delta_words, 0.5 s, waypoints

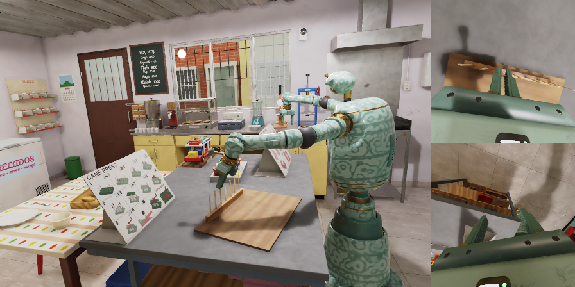R 557 335 2095, 0 100 0, 97 0 24, 69. L -9 421 1073, -36 91 21, 50 0 87, 9. Base. Camera 1413, -1 21 98, 100 7 0

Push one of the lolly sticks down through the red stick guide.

R right 0 L left 1 up 69 away 64 ccw 2 close 8 B500500500
